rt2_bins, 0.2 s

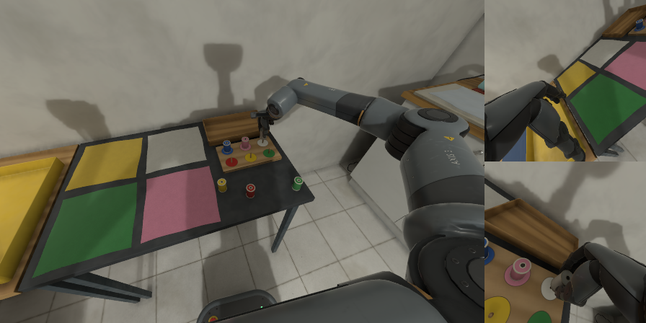R 708 -234 68, -1 0 -100, 100 -6 -1, 23, tips 17 25 123, 25 65 125, 6 65 124, -13 42 57. L 341 501 231, 0 0 -100, -100 0 0, 96, tips 17 13 122, 29 -106 123, 6 -107 125, -18 -107 121. Base. Head -12 48. Camera 127 -16 553, 65 -14 -74, -21 -98 0

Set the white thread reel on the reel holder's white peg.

0 128 128 124 128 128 128 232 128 128 128 128 128 128 128 128 128 128 128 128 128 128 128 128 128 128 0 128 128 128 128 128 128 128 128 128 128 128 128 128 128 128 128 128
